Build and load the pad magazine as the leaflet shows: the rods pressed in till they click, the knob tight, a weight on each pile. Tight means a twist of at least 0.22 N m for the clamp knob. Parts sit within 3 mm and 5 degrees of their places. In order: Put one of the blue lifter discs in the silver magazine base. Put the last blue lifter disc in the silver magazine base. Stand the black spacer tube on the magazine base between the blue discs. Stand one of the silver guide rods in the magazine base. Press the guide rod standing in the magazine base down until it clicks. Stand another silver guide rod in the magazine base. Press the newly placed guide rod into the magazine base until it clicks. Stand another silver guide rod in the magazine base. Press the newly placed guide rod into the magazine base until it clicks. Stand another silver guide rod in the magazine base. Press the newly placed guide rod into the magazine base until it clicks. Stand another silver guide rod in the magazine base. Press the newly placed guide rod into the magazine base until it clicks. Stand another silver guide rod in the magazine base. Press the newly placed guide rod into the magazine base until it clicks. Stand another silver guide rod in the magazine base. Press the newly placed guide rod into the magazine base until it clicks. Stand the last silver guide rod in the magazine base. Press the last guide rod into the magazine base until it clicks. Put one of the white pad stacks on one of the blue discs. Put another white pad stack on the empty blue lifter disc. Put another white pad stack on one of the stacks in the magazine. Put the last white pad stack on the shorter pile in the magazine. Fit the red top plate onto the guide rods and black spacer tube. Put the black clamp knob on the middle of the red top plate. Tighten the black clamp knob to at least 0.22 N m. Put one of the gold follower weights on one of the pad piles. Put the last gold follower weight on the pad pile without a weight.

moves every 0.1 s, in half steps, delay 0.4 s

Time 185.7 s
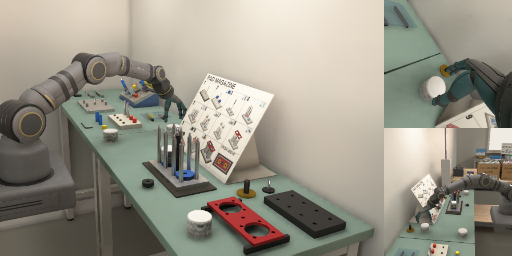C517 R487601630500600500574500567069t512498604i520580606m506580605e425541547

R501546497
R501534497
hold
hold
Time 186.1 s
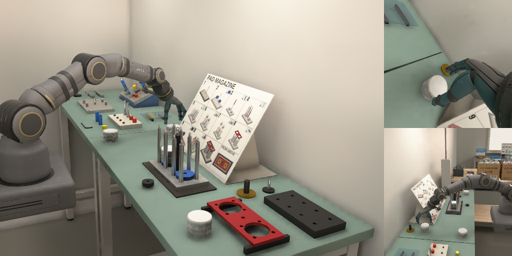C517 R487604630500600500574500567069t512498604i520580606m506580605e425541547

hold
hold
Rt500505500i500496500m500495500
R500498500
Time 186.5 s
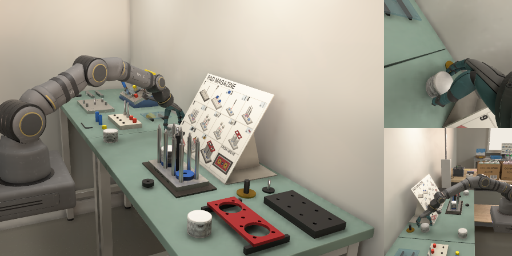C517 R487610630500600500574500568069t512498604i520580606m506580605e426543548

Rt500505500m500495500
Rt500505500i500496500m500495500
Rt500505500i500496500m500495500
Rt500505500i500496500m500495500
Rt500505500i500496500m500495500
Rt500499500i500496500m499500500
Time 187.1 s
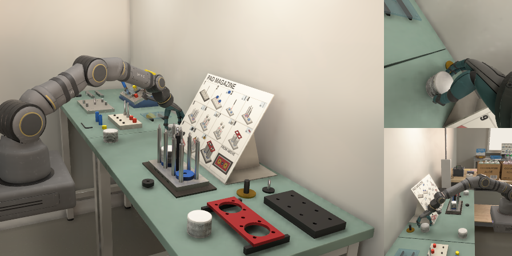C517 R487610630500600500574500568061t512503604i520576606m506575605e426543548

Rt500499500i501500500m500501500
Rt500505500i500499500m500498500
Rt501511500i500498500m500495499
Rt501514500i499496500m500494499
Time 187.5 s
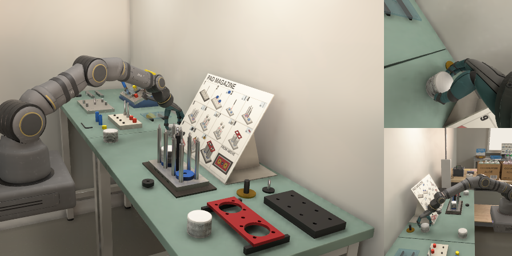C517 R487610630500600500574500568053t513506604i520572606m506571605e426543548

Rm500494499
Ri500494500m500493499
Rt500511499
hold
